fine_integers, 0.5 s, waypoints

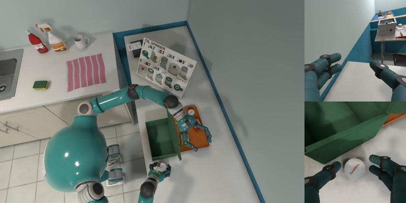R 482 -168 38, 42 48 -77, 85 -51 14, 54, tips 0 -36 146, 12 35 146, -12 35 147. L 669 -151 356, 41 -87 -28, -90 -33 -29, 54, tips 0 37 145, 12 -35 146, -12 -35 146. Base. Camera 443 -308 1164, 5 46 -89, 98 -20 -4
48245,-16799,3808,-23778,-14160,-9503,5368,0,-3613,14561,1151,3452,14642,-1152,3476,14676,66905,-15081,35554,16394,-14461,15080,5424,0,3671,14508,1151,-3463,14633,-1151,-3463,14633,0,0,0

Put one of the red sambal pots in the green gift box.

48353,-16660,2106,-23780,-14155,-9532,4916,0,-3192,14554,1151,3052,14642,-1152,3076,14676,66837,-15116,35623,16410,-14477,15050,5367,0,3642,14505,1151,-3419,14676,-1152,-3419,14676,27,-52,-1
